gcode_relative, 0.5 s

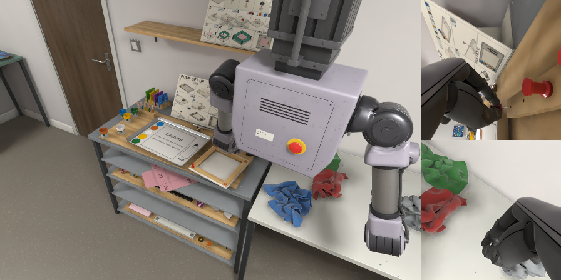R 377 -329 246, -9 -1 -100, 100 0 -9, 0, tips 15 43 122, 21 53 126, 5 49 125, -12 42 60, -27 39 54. L 462 501 50, -20 69 -70, -84 -49 -24, 0, tips 16 -37 124, 21 -55 126, 5 -44 67, -12 -42 59, -28 -39 54. Base. Camera -650 -140 1019, 67 41 -61, 54 -84 2

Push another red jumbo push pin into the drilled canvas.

T2 G91 G1 X1.4 Y-6.0 Z-4.6
